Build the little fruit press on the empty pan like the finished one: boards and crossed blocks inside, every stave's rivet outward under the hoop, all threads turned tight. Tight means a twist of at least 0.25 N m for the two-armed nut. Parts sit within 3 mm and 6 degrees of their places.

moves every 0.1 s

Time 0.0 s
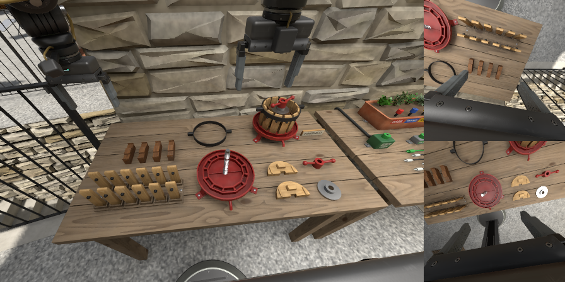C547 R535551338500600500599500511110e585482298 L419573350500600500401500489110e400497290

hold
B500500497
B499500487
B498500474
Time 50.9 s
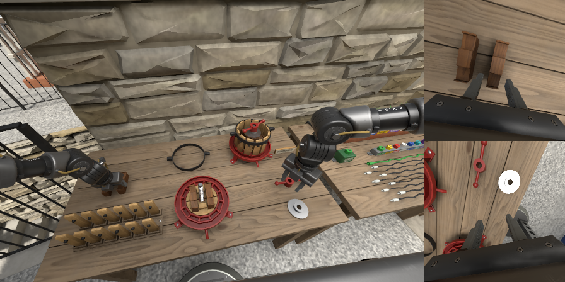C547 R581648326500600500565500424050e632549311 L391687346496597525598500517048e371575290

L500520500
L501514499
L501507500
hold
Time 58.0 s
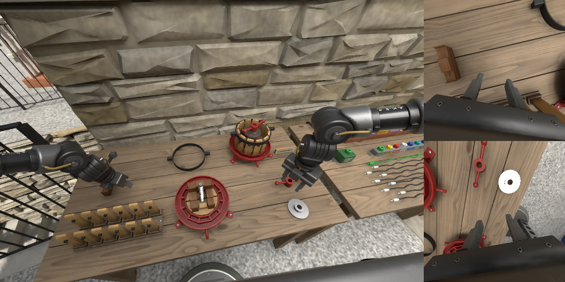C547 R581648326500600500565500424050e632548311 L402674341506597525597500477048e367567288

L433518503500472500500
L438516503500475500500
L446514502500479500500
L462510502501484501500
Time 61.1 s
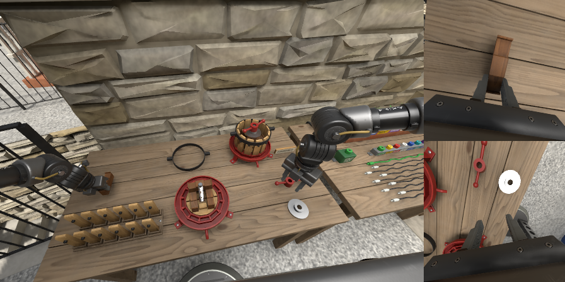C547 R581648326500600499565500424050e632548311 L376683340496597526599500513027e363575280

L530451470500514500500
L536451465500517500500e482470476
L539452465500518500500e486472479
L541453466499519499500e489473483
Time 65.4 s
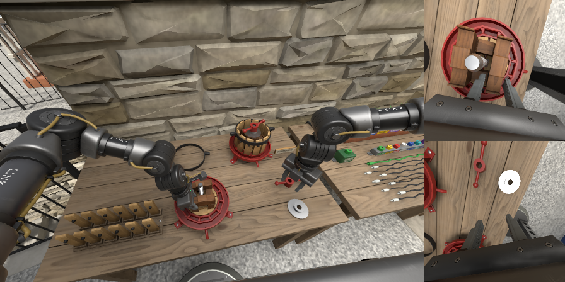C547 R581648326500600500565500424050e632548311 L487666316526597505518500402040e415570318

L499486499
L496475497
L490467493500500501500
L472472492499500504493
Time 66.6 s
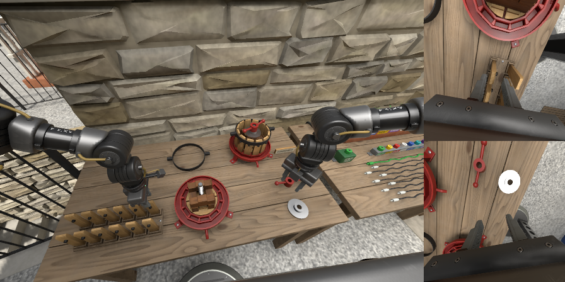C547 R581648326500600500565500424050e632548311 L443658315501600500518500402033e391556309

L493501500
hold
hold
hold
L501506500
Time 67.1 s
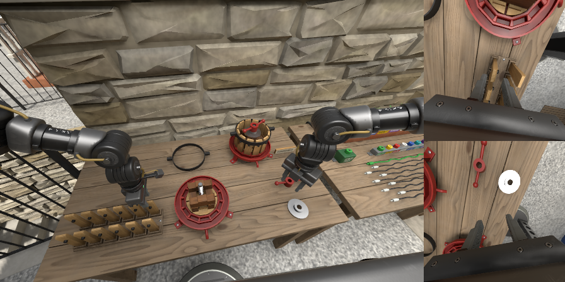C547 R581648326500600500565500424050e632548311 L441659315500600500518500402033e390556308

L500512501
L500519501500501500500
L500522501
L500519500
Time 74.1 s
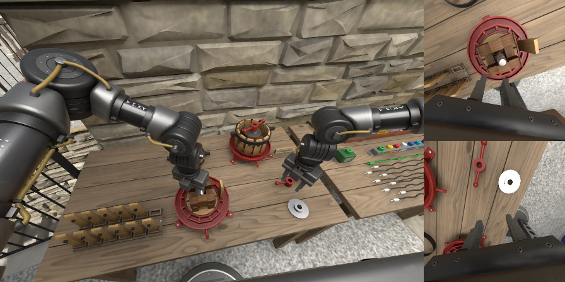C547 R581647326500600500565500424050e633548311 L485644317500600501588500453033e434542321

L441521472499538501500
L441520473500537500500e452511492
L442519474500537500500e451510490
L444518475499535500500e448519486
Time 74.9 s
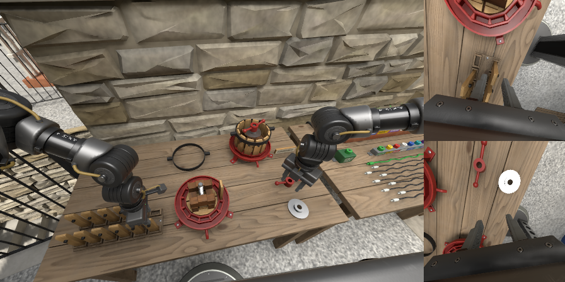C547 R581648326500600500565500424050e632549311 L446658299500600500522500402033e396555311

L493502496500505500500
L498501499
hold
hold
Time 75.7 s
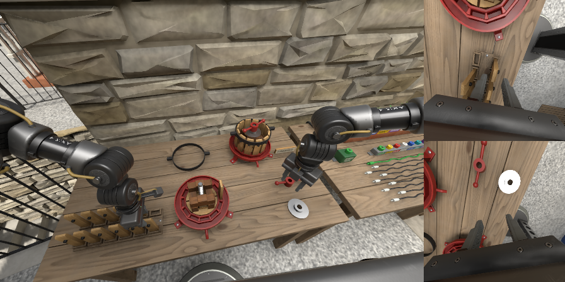C547 R581647326500600500565500424050e632548311 L444659298500600500517500401033e392558310

L500519500
L500522500
L500520500
L500513500500501500500
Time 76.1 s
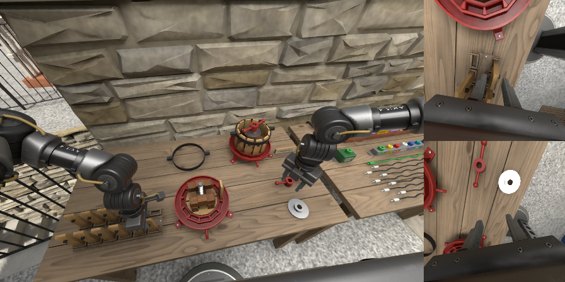C547 R581647326500600500565500424050e632548311 L444666298500600500517500401033e393565309

L500506500
hold
hold
L500500500500500500467
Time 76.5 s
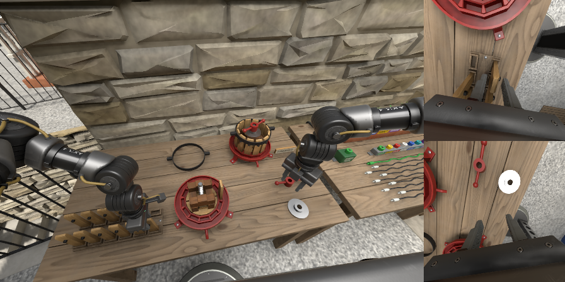C547 R581647326500600500565500424050e632548311 L444668298500600500516500401033e393566309

hold
hold
hold
hold
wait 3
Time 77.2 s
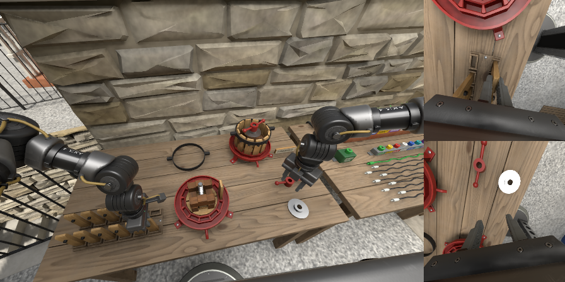C547 R581647326500600500565500424050e632548311 L444668298500600500516500401011e393566309

L500491500
L501480500500499500500
L504464502500496500500
L509452506500492500500e510455506
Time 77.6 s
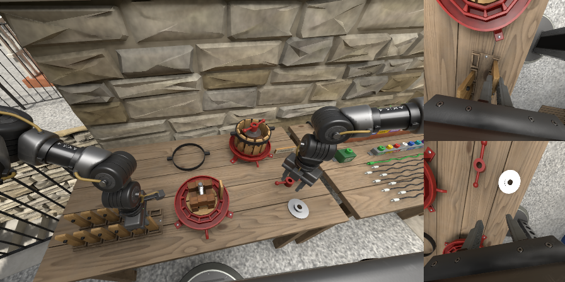C547 R581647326500600500565500424050e632548311 L444661298500600500518500402011e393560310

L523449514500480501500e524448512
L536453522500468501500
L545456528500460500500
L547457530500458500500
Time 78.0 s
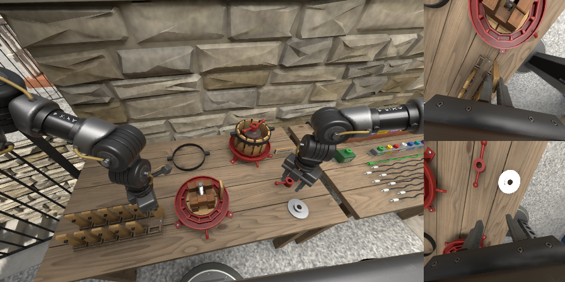C547 R581648326500600500565500424050e632549311 L456642306500600500554500416011e405542315

L546457529500458500500
L545457529500458500500
L546456529501457499500e538468500
L546459529501457500500
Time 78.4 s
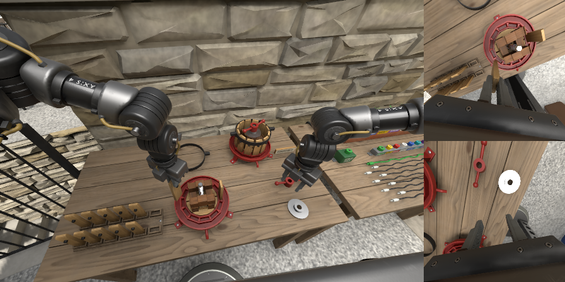C547 R581648326500600500565500424050e632549311 L475625318500600500591500459011e420529316

L549467530500455500500
L551478532500453500500
L551493532501454500500e553498502
L548506530501457500500e553504501
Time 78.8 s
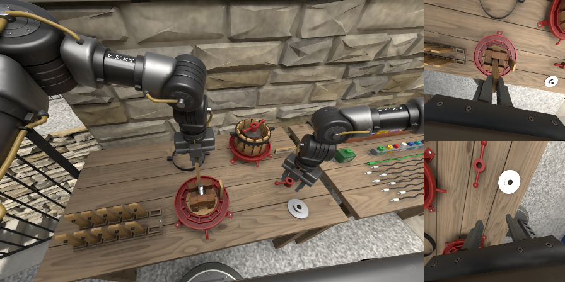C547 R581648326500600500565500424050e632549311 L495615330499600499598501521011e439525316

L540513526501463500500
L532515521501470499500
L521513514501479499500
L512509509501488500500
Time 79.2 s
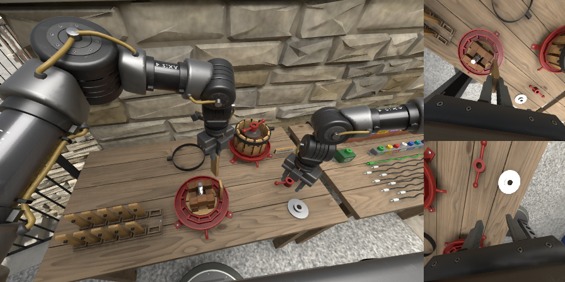C547 R581648326499600500565500424050e632549311 L508620338500600500580500560011e454531317

L505505504501494500500
hold
hold
hold
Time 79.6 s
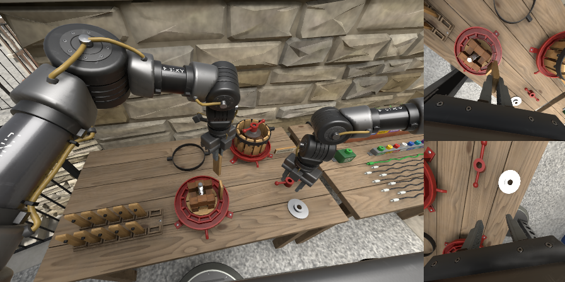C547 R581648326500600500565500424050e632549311 L510621339500600500577500564011e456532317

hold
L499519501
L499538501
L500548500
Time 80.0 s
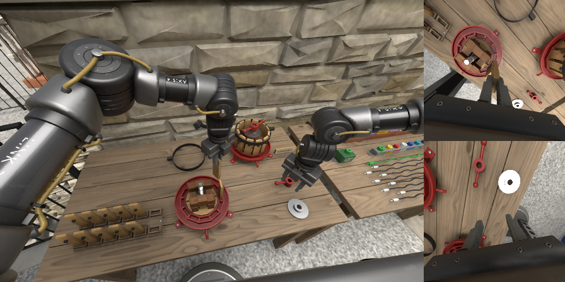C547 R581648326500600500565500424050e632549311 L510631340500600500577500564011e457537318

L500546501500500500500
L500542500
L499539499
L499532499
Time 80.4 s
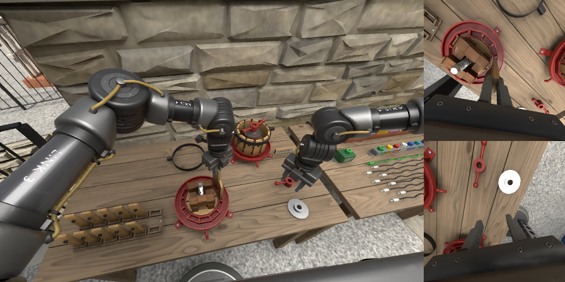C547 R581648326499600500565500424050e632549311 L510646339500600500577500564011e458550320

L500528500
L500522500e505512499
L500518500
L500514500
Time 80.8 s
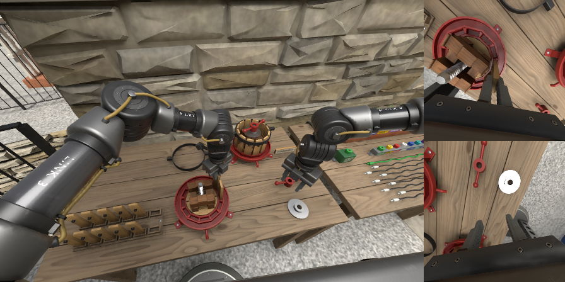C547 R581648326500600500565500424050e632549311 L510656339500600500577500564011e460556319

L500512500
L500508500
hold
L500500500
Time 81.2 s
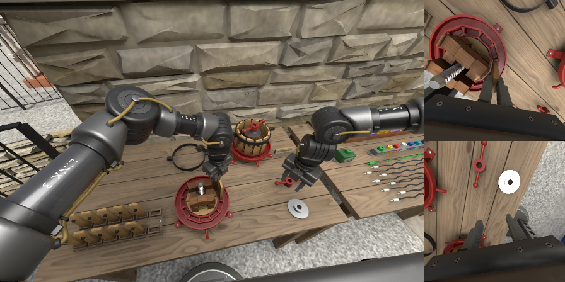C547 R581648326500600500565500424050e632549311 L510659340500600500577500564011e461558319

hold
hold
L500500500500500500513
hold
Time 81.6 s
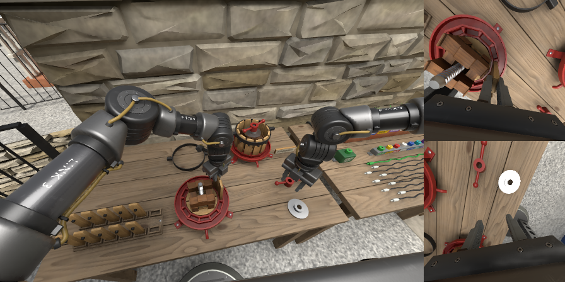C547 R581648326500600500565500424050e632549311 L510659339500600500577500564019e461558319

hold
hold
L500496500
L500488500
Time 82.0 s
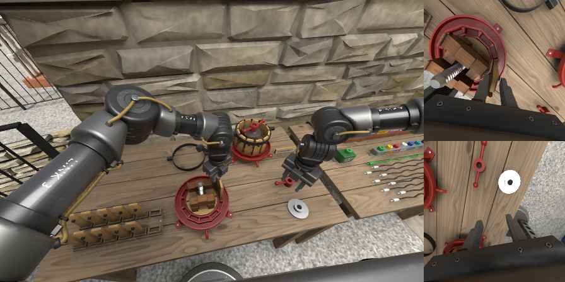C547 R581648326500600500565500424050e632549311 L510658339500600500577500564024e461558319

L497477499500502500500
L491467497500506500500
L477466493500516500509
L458475487499530500500
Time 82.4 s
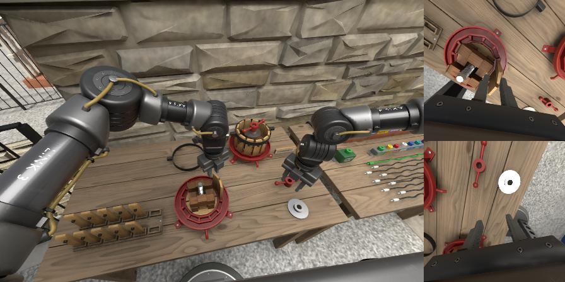C547 R581648326499600500565500424050e632549311 L506647338500600501583500556024e454549320

L443486482499540500500
L437492480499544500500e445473498
L436499479499545500500
L437507479500545500500
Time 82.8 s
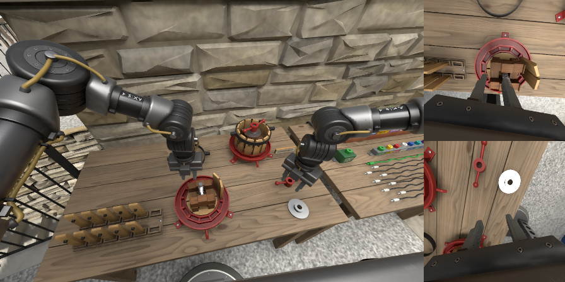C547 R581648326500600500565500424050e632548311 L480643330500600500600500494033e434538320

L440515479500544500500
L439518480499544500500e444511491
L438518480499545501500e436523487
L438518480500545500500e433528481
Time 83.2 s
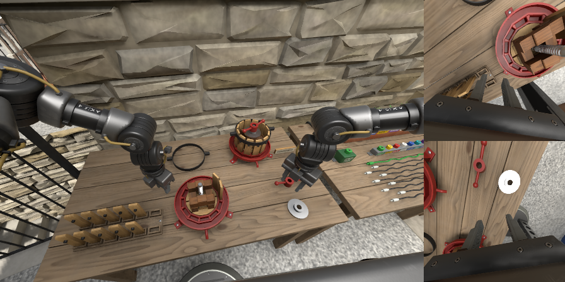C547 R581648326499600500565500424050e632548311 L455650322500600500578500438033e410542316

L440517480500543500500e439524477
L443516481500541500500e441522472
L450514483500537501500e450521472
L460511486500530501500
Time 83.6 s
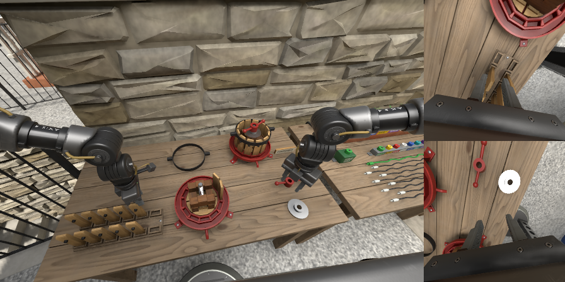C547 R581648326500600500565500424050e632549311 L436656316500600500540500408033e387552306

L471507491500522500500
L481506494499515500500e483506487
L489504497500509500500e490507492
Le495505496
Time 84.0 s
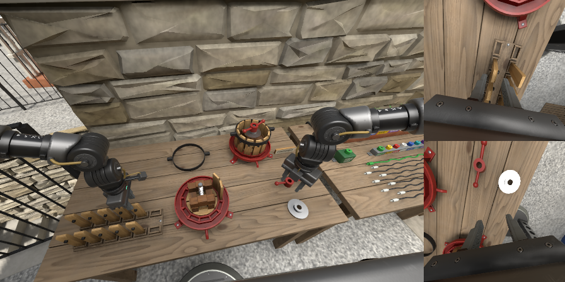C547 R581648326500600500565500424050e632549311 L427659313500600500517500402033e378555300

hold
hold
hold
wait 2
L500505499
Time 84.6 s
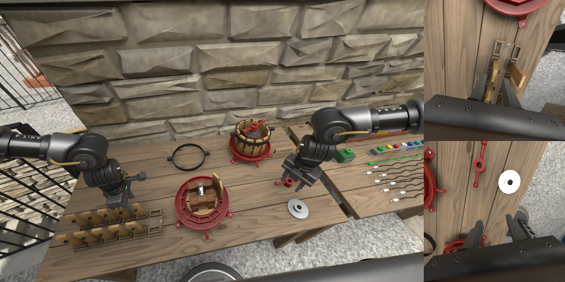C547 R581648326500600500565500424050e632549311 L426659313500600500517500401033e378555299

L500511499
L500519500
L500522501
L499519500
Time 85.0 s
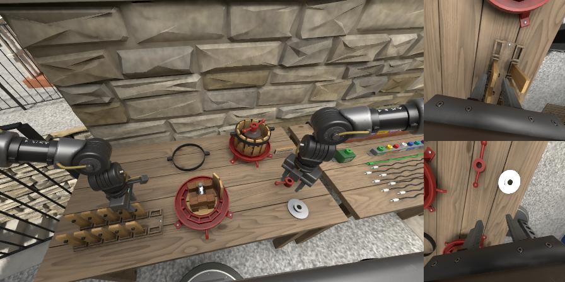C547 R581648326500600500565500424050e632549311 L426665313500600500517500401033e378560300

L499513500
L500507500500500500500
hold
hold
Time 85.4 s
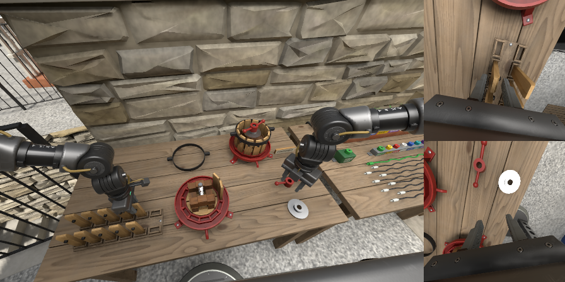C547 R581648326500600500565500424050e632549311 L426669313500600500517500401033e379563300

L500500500500500500467
hold
hold
hold
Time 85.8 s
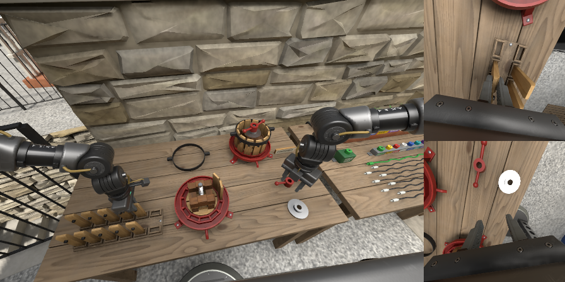C547 R581648326500600500565500424050e632549311 L426669313500600500517500401011e379563300

hold
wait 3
L500491500
L501479500
L506463500500498500500
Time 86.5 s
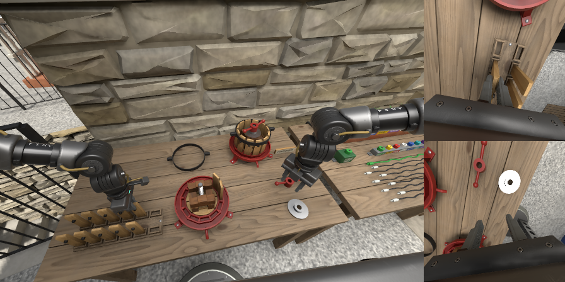C547 R581648326500600500565500424050e632549311 L426666313500600500517500401011e378560300

L514452500500495500500e507463505
L532451502500489501500
L549456504500484501500
L559462505499481500500
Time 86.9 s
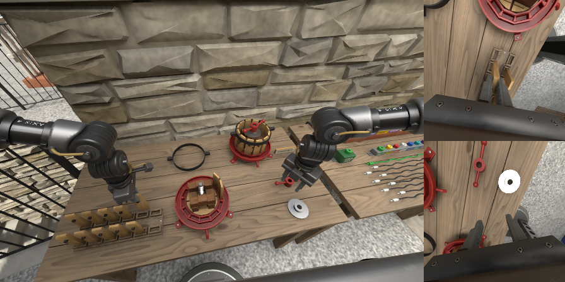C547 R581648326500600500565500424050e633549311 L438647314500600501530501405011e387546306

L561463505499479500500
L560463504500479500500
L560462504500479500500e556469517
L559462504500479500500e554470512
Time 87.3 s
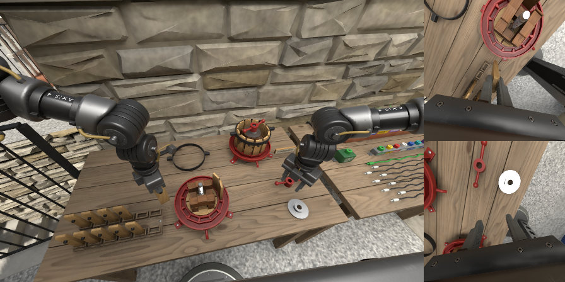C547 R581648326500600500565500424050e632549311 L462632315499600500556500417011e408535314

L559462504500479500500e552470507
L560463504501479499500
L562467504500479499500
L563482504500478500500
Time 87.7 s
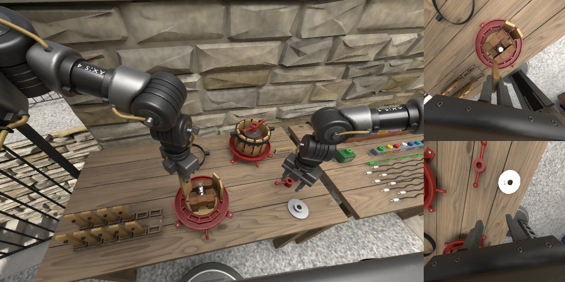C547 R581648326500600500565500424050e632549311 L486617317500600500577500436011e429525316

L563498504500478500500
L558510504501480500500
L547514504501484499500
L532513503501489499500
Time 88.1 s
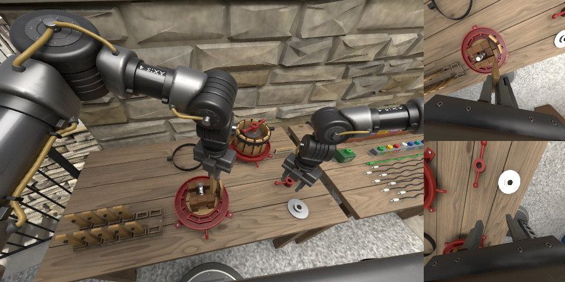C547 R581648326499600500565500424050e632549311 L508619318499600500591501460011e451529317

L518509502500493499500
L507504500
hold
L500500500
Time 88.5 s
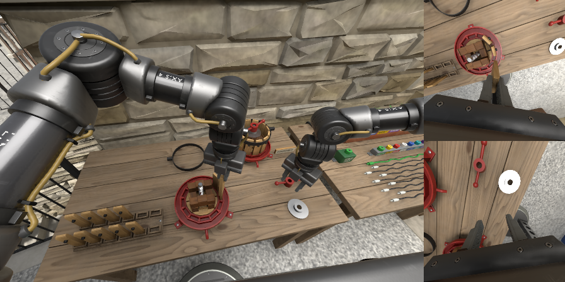C547 R581648326500600500565500424050e632549311 L514621318500600500594500465011e456531317

hold
hold
L499519500
L499538500e505524505
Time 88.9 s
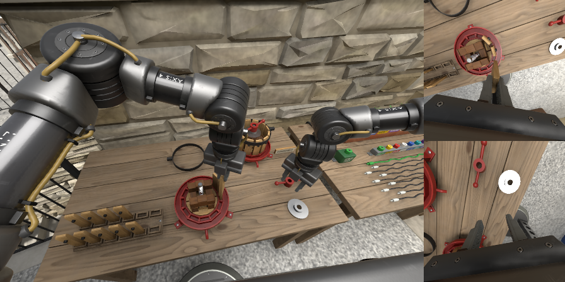C547 R581648326499600500565500424050e632549311 L514624319500600500594500465011e456533317

L499548500
L500545501501500500500
L500542500
L500539500
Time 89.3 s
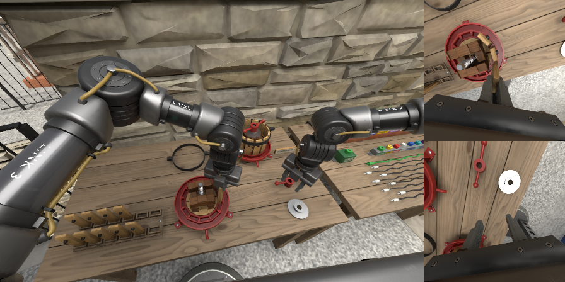C547 R581648326499600500565500424050e632549311 L513642318500600500594500465011e459546319

L500533499
L500528499
L499522500
L500517501
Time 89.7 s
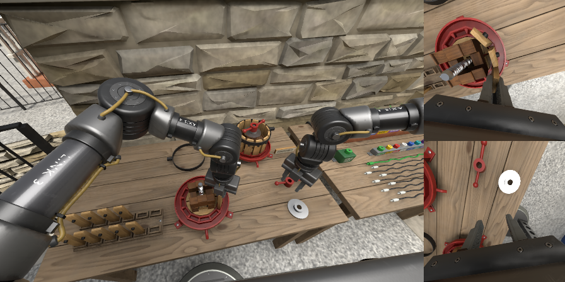C547 R581648326500600500565500424050e632549311 L513654318500600500594500465011e460555319

L500514500
L500512499
L500508500
hold
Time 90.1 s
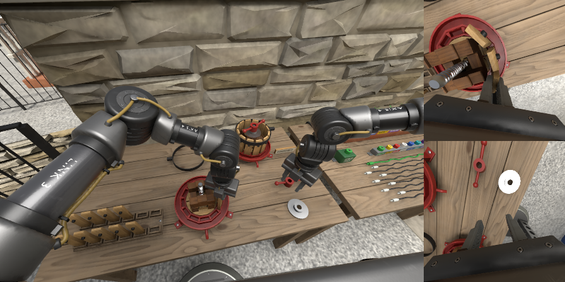C547 R581648326500600500565500424050e632549311 L513659318500600500594500465011e461558319

hold
L500501500500500500513
hold
hold
